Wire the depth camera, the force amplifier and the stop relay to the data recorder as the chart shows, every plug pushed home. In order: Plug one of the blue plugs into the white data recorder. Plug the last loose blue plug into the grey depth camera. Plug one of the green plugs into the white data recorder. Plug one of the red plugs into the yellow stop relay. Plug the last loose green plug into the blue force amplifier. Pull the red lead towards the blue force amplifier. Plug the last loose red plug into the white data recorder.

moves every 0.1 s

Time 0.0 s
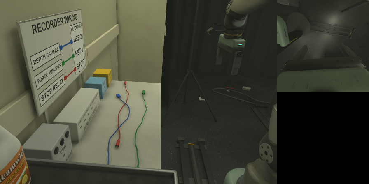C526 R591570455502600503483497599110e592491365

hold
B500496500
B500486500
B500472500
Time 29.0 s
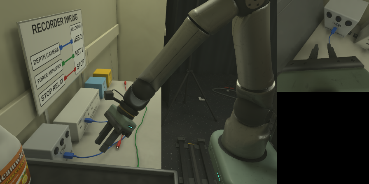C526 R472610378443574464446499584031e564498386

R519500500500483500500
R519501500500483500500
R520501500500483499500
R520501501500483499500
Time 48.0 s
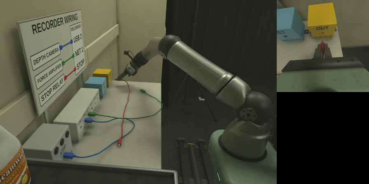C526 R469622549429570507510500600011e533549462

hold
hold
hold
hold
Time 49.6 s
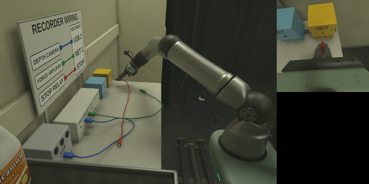C526 R469621549429570507510500600011e533549462

R495496502500500499500
R493496503
R491496502
R491497502
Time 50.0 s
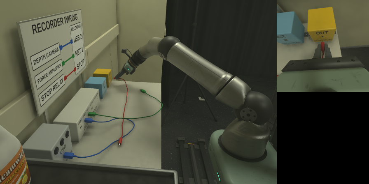C526 R466620550429570507510500600011e533551463

R492499502
R493500501
R494499501
R494500500
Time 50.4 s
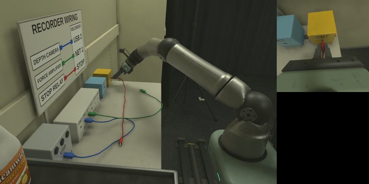C526 R463619550429570507510500600011e532553464

R494501501
R493500500
R492500500
R490500501500500500500
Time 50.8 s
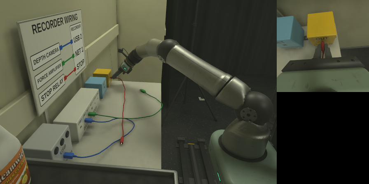C526 R462619550430571507510500600011e532554464

R489500501
hold
R493501500
hold
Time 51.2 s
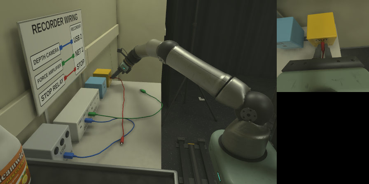C526 R460619550430571507510500600011e532555465

hold
hold
R497500500
R501501499
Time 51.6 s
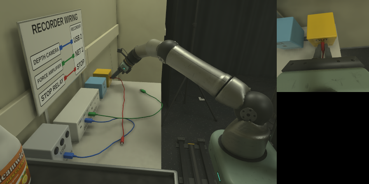C526 R460619550430571507510500600011e532555464

R502500499
hold
hold
hold
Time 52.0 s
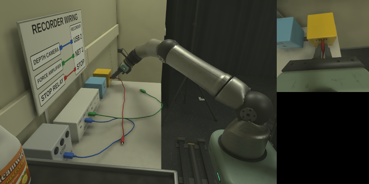C526 R460619550429570507510500599011e532554464

R502500499500499499519
hold
hold
hold
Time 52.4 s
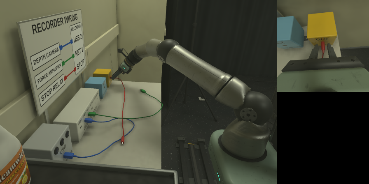C526 R461619550430571507509500600030e532554464

hold
hold
hold
hold
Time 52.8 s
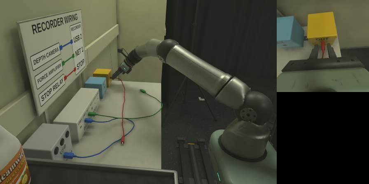C526 R461619550430571507509500600030e532554464

R500500501
hold
hold
hold
